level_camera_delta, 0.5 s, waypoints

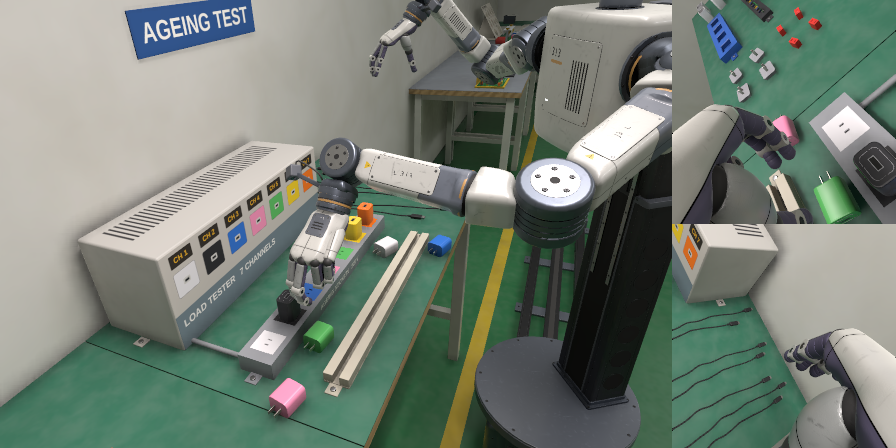R 154 264 1382, 0 100 0, -99 0 -16, 96, tips 15 -12 123, 21 106 124, 4 106 125, -13 107 122, -28 104 102. L -72 477 637, 0 100 0, 53 0 85, 44, tips 15 -18 125, 24 -77 126, 6 -77 126, -10 -40 66, -21 -39 59. Base. Camera 608, -3 49 87, 100 7 0

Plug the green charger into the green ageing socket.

R500500500 L501554500500500500515t500508500i500493500m500493500r500500501l500500500
